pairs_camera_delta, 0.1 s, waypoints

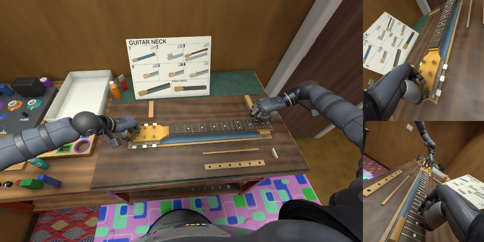R 325 4 692, -32 65 69, -94 -15 -30, 0, tips 21 44 80, 18 41 122, 6 43 75, -10 40 66, -22 39 60. L -202 66 656, 0 59 80, -63 62 -46, 8, tips 15 -31 124, 15 -64 125, 6 -43 69, -10 -41 61, -21 -40 56. Base. Head -9 54. Camera 1493, 0 -59 -81

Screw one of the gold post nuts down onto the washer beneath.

R: position x=+1 y=+2 z=+4 rotation rx=-0.2 ry=+0.1 rz=+0.0 grip=+1 thumb thumb_x=+0 thumb_y=+0 thumb_z=+0 index index_x=-3 index_y=+2 index_z=+0 middle middle_x=+0 middle_y=+1 middle_z=+0 ring ring_x=+0 ring_y=+0 ring_z=+1 little little_x=-1 little_y=+0 little_z=+0 | L: position x=+0 y=+0 z=+3 rotation rx=+0.0 ry=-13.3 rz=-17.6 grip=+1 thumb thumb_x=+0 thumb_y=+0 thumb_z=+0 index index_x=-1 index_y=-1 index_z=+0 middle middle_x=+0 middle_y=+0 middle_z=+0 ring ring_x=+0 ring_y=+0 ring_z=+0 little little_x=+0 little_y=-1 little_z=+0 | base forward=+0 left=+0 turn_left=+0.0 | head pan=+0.8 tilt=+0.0
